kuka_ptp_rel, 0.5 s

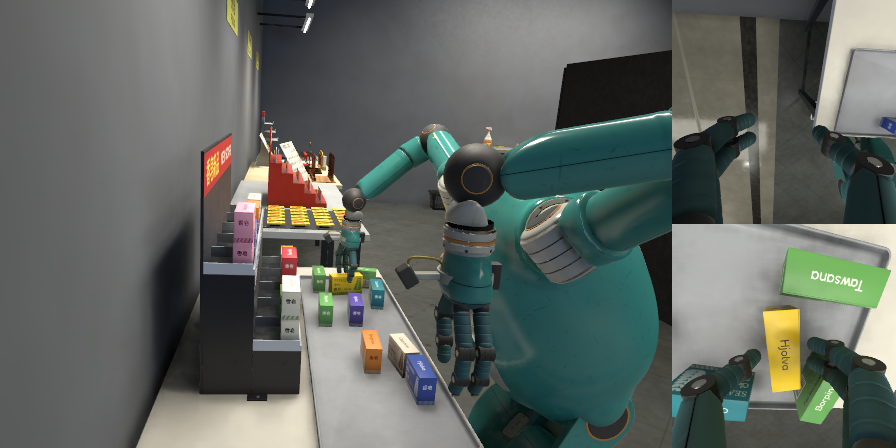R joints 84 121 -100 115 91 -49 92, 306 -557 790, 3 -9 -100, 21 -97 10, 50, tips 0 -34 146, 12 33 147, -12 33 147. L joints 72 136 -50 128 -59 76 -72, 303 437 992, 0 0 -100, 1 -100 0, 62, tips 0 40 145, 12 -39 146, -12 -39 146. Torso joints 410. Base. Camera 524 1018 1293, -11 -97 -21, -99 10 6

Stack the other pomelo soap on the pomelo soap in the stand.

R: PTP_REL {A1 -1.12, A2 -1.78, A3 -0.97, A4 -0.77, A5 -1.22, A6 2.09, A7 1.26}
R: GRIP(30.1)
R: SET_thumb({thumb_x 0.0, thumb_y 8.5, thumb_z 0.1})
R: SET_index({index_x 0.0, index_y -8.3, index_z 0.1})
R: SET_middle({middle_x 0.0, middle_y -7.8, middle_z 0.1})
L: PTP_REL {A1 -0.02, A2 -0.05, A3 0.03, A4 -0.02, A5 -0.02, A6 0.02, A7 0.03}
L: GRIP(61.7)
